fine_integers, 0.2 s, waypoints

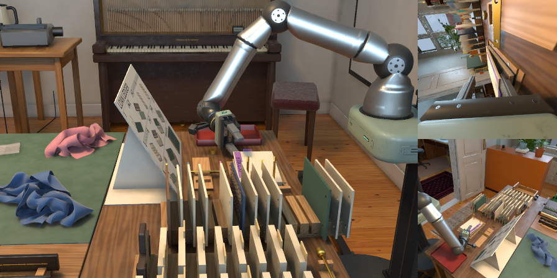R 529 149 62, -34 91 -23, 0 -24 -97, 55. Base. Camera 689 1434 575, -5 -93 -35, -100 6 1
52916,14909,6219,-17942,-2401,3156,5478,0,0,0

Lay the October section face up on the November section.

52929,14291,6217,-17930,-2396,3161,5473,0,17,0
